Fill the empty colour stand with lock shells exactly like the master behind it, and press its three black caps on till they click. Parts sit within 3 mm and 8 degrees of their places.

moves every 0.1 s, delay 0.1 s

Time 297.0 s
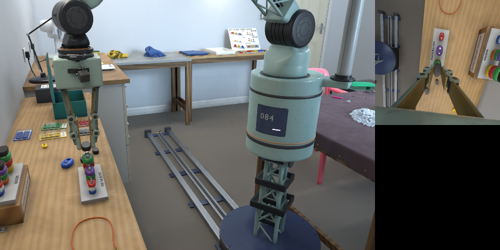C521 R425591463499600501406499465025e491417504

R500503500499501499500
hold
hold
R500504500
R500508500
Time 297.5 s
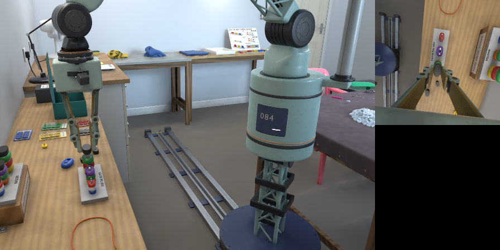C521 R425593463500600500406500466025e490418503

R500510500500499500500
R500508500500499500511
R500504500
hold
hold
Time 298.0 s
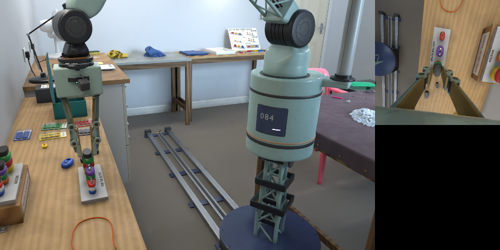C521 R425597463500600500406500465034e488420502

hold
hold
R500490500
R499480503
R498476515
R495482528
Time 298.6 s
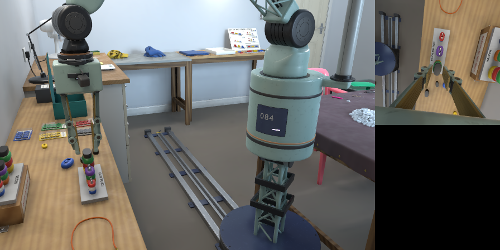C521 R425592463500600500406500465037e490418504

R492499541500499500500
R491515549
R491527552501499499500
R491527551501499499500
R492525545501499500500
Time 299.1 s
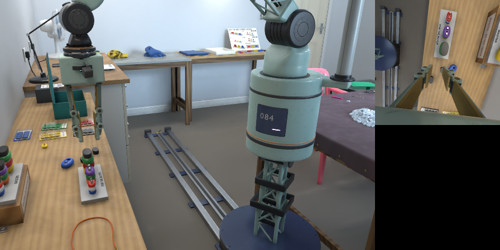C521 R421594484500600499407500463037e486415516

R494522537501499501500
R496517525501499501500
R498512514
R499507506
hold
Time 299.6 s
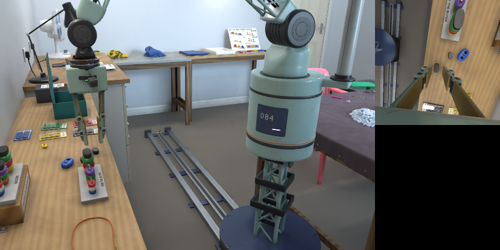C521 R418605501500600499408500462037e478420525

hold
hold
R501505500
R502510501
R502516501
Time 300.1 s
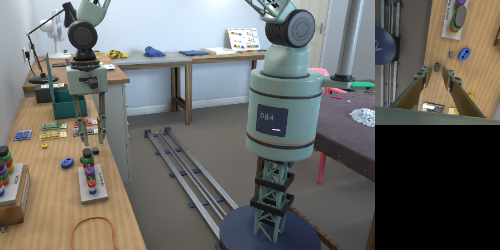C521 R419606502500600500408500462037e477421524

R501517500
R500514500
R500508500
R500502500
R500501500
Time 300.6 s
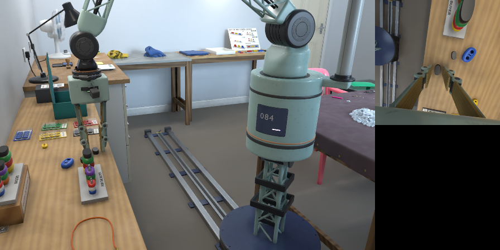C521 R419613502500600500408500462037e474426523

hold
R500500500500500500475
hold
hold
hold
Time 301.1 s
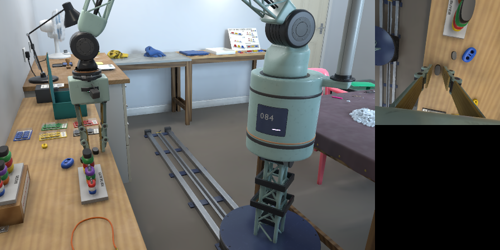C521 R419613502500600500408500462032e474426523

hold
hold
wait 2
R500491500
R500480499
R502465493
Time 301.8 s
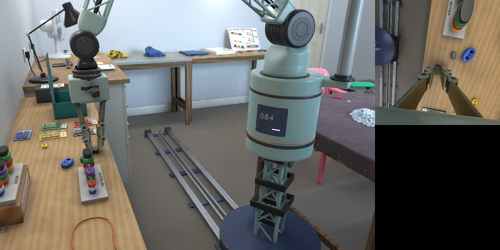C521 R419611502500600500408500462021e474425523

R504459484
R506462470501500499500
R509472458501501499500
R511482449
R512488447500501499500
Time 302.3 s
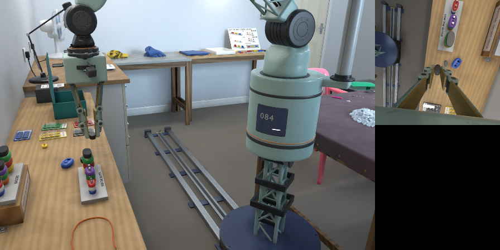C521 R422593488500600501407500463021e485414519

R511490446
R511492446499501500500
R512493447
R512498448498501500500
R509509457
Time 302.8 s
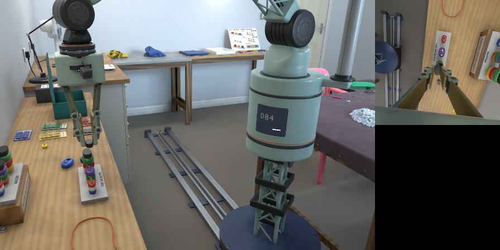C521 R428588459500600502407501464021e493415503

R507518468498501500500
R504520483
R501515494
R499507500
hold
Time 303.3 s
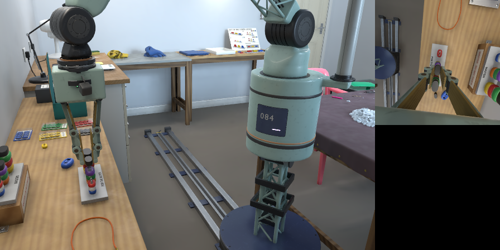C521 R431595447500600501406500465021e494422493

hold
hold
R500505500
R500508500
R500510500
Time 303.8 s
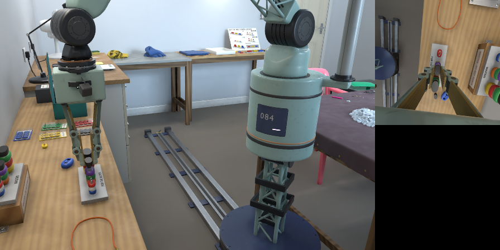C521 R431596448500600500406500465021e493422493

R501508500500500500511
R500505500
hold
hold
R500499500
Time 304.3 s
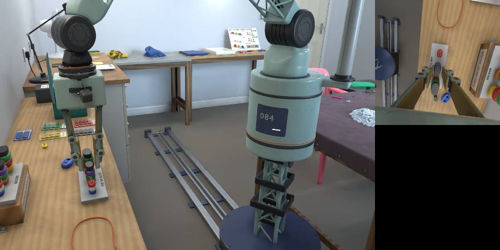C521 R431599448500600500406500465032e492424492

hold
hold
R500492500
R499483502
R495474512500498500500
R489472524500495499491
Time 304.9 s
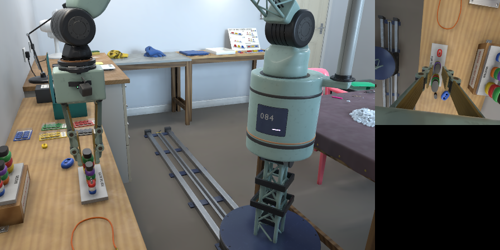C521 R430594448500600500406500465032e493422494

R483480536500493499500
R480493543500493499500
R478505546500492500500
R478510547500492500500
R480517543501493500500
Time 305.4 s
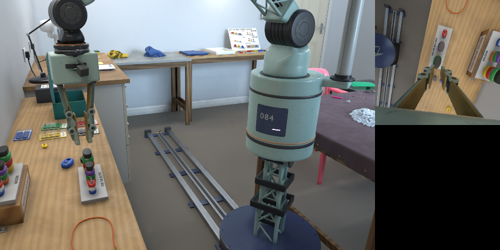C521 R421589469500600499412500453023e490416507

R482524538501494500500
R488529526501495501500
R494530514
R498524504
R499516501
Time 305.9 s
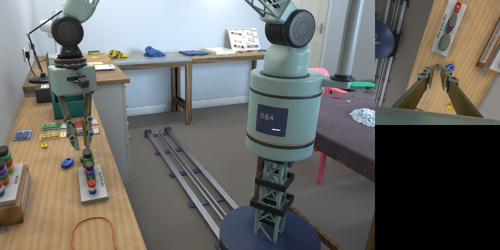C521 R414602483501600499416500446023e479423515

R500506500501500501500
hold
hold
hold
R499505501
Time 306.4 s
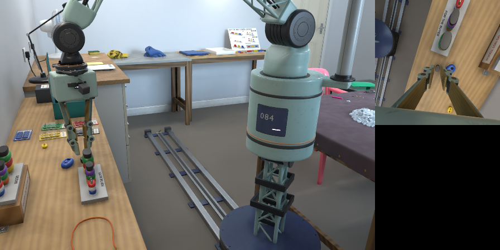C521 R414605483500600500416500446023e478426514

R498511502500501500500
R498516502
R499517501
R500513501
R500509501
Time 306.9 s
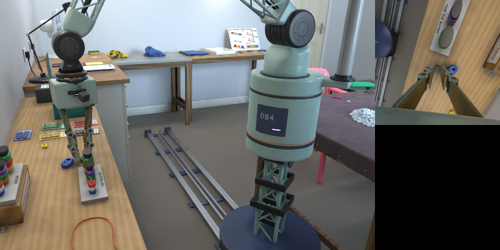C521 R413612484500600500416500446023e475430513

hold
hold
hold
R500500499500500500486
hold
hold
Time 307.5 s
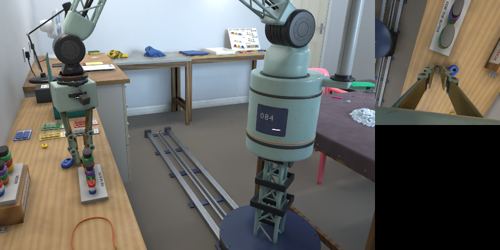C521 R413613484500600500416500446023e474431513

hold
hold
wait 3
R500490500
R500478500
R501461500
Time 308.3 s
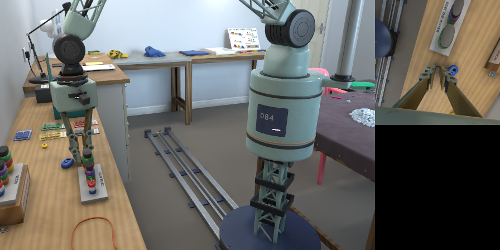C521 R413612484500600500416500446016e475430513

R501451497500501500500
R507451484501502499500
R514461469501504499500
R519480456501505499500
R523493449500506499500
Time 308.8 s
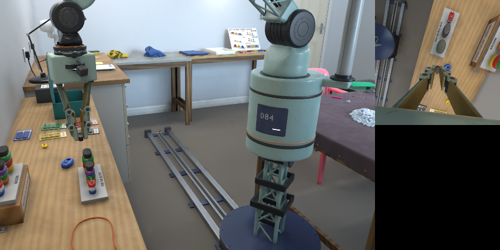C521 R416590478499600500414499449016e486416514

R524503446500506499500
R524505445499506499500
R524505446499506500500
R523508449498506500500
R520514455498505500500
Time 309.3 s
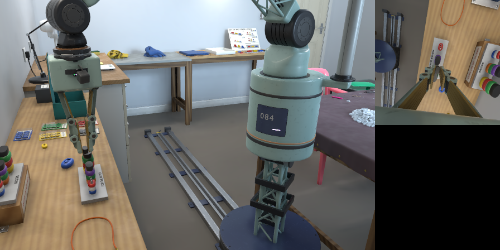C521 R428589450500600502409501459016e494419496

R516519465498504499500
R510518479
R504515491498501500500
R500508498
hold
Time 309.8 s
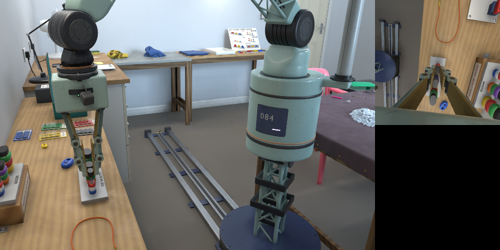C521 R436597434500600501406500465016e496426485

R500500501
hold
hold
hold
R500504500
R500507500
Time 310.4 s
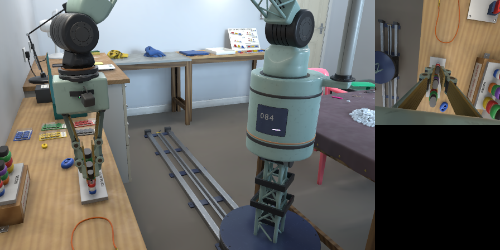C521 R436598435500600500406500465016e496426485

R499509500
R500508500500500500511
R500505500
hold
hold
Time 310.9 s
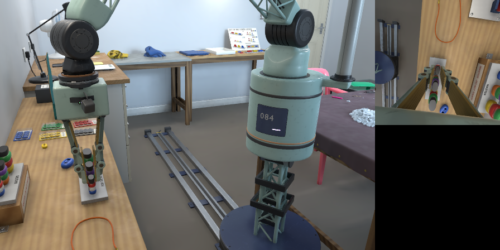C521 R435602435500600500406500465026e495428484

hold
hold
R499490502
R498480506
R493470520
